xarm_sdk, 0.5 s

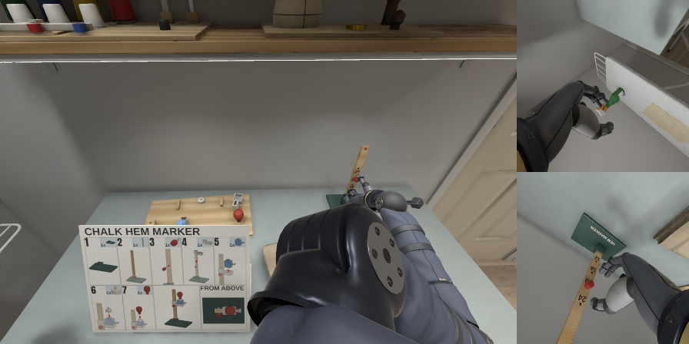R 43 -767 915, 48 -88 -1, 5 4 -100, 53, tips 15 13 124, 24 81 125, 6 81 125, -10 40 66, -21 39 60. L 640 110 1128, 58 73 -37, -58 69 43, 38, tips 15 -20 125, 24 -73 125, 6 -73 125, -10 -40 66, -22 -39 59. Base. Head -63 39. Camera 89 -76 1456, 35 -69 -63, -89 -46 0
right.set_servo_cartesian([43.2, -767.4, 915.1, -90.5, 3.8, -151.2])
right.set_gripper_position(471)
right.move_thumb(15.2, 12.5, 124.1)
right.move_index(23.8, 80.8, 125.2)
right.move_middle(5.9, 80.7, 125.1)
right.move_ring(-9.8, 39.9, 65.9)
right.move_little(-21.1, 38.7, 60.0)
left.set_servo_cartesian([640.0, 110.0, 1128.1, 130.3, 55.4, 176.2])
left.set_gripper_position(338)
left.move_thumb(14.5, -20.1, 124.5)
left.move_index(24.1, -73.4, 125.5)
left.move_middle(6.0, -73.0, 125.2)
left.move_ring(-9.6, -40.0, 65.7)
left.move_little(-21.6, -39.5, 59.4)
base.move(0.0, 0.0, 0.0)
head.move(-62.9, 38.9)

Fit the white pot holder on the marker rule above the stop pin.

right.set_servo_cartesian([108.4, -734.4, 912.8, -100.3, 28.6, -153.2])
right.set_gripper_position(467)
right.move_thumb(15.3, 12.0, 124.0)
right.move_index(23.7, 80.2, 125.2)
right.move_middle(5.9, 80.4, 125.0)
right.move_ring(-9.9, 39.9, 65.7)
right.move_little(-20.8, 38.6, 60.1)
left.set_servo_cartesian([640.4, 109.9, 1127.9, 130.3, 55.4, 176.2])
left.set_gripper_position(342)
left.move_thumb(14.6, -19.6, 124.2)
left.move_index(24.3, -73.8, 125.6)
left.move_middle(5.9, -73.5, 125.3)
left.move_ring(-9.7, -40.7, 64.9)
left.move_little(-21.4, -39.5, 59.5)
head.move(-62.8, 38.9)
